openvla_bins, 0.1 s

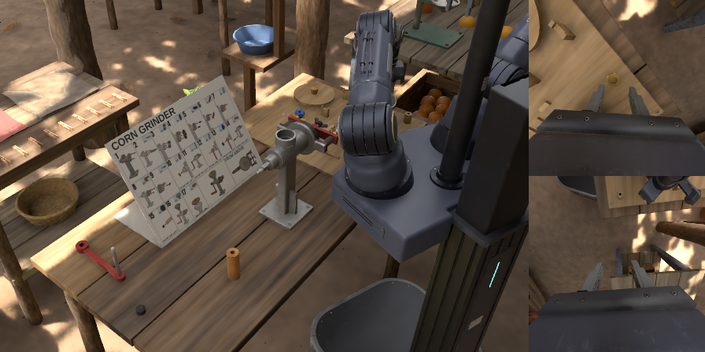R 594 -511 1709, 1 77 64, -78 -40 49, 52. L 389 -265 1856, 1 77 64, 100 -7 7, 43. Base. Camera 1856, -1 -77 -64

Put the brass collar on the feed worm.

128 128 128 128 128 128 120 126 133 132 128 128 128 101 128 128 128
